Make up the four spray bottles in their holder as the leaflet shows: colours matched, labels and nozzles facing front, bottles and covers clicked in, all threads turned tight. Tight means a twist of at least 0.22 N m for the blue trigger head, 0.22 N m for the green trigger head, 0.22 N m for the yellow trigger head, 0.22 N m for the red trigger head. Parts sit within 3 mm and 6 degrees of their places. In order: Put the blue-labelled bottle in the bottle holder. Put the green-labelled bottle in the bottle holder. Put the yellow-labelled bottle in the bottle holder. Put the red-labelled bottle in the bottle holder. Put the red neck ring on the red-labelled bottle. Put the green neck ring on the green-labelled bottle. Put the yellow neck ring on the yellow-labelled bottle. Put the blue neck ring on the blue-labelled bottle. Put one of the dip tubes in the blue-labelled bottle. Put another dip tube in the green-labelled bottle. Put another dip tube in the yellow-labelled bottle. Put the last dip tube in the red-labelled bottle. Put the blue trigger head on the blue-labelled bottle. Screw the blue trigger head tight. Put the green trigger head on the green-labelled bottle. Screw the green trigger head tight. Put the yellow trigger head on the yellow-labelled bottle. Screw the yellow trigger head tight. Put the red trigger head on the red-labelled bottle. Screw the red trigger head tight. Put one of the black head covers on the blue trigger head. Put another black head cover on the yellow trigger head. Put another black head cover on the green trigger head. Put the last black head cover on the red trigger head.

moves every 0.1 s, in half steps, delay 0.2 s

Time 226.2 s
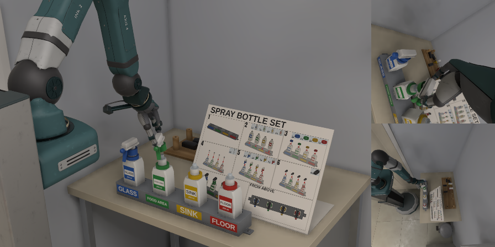C522 R474665634527596495518500598034t515512625i515577626m506545563e447528588

hold
R500512503496498502500
R500522506492498503500
R500526506
R500526503
R500520500
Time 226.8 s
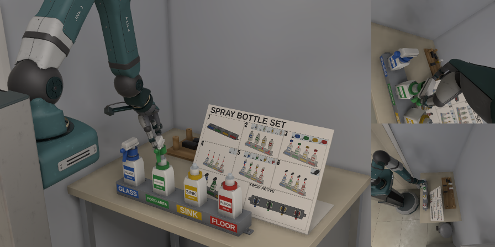C522 R474668634526596492517504598034t515512625i515577626m506545563e447529589

R500514500
R503508500
R503506500
R506504500
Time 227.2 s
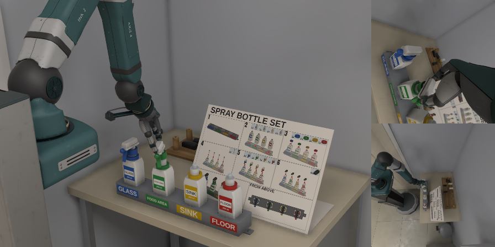C522 R474672634526596492517504598034t515512625i515577626m506545563e449533592

R507502498500502500500
R506502497
R504504498
R504504498
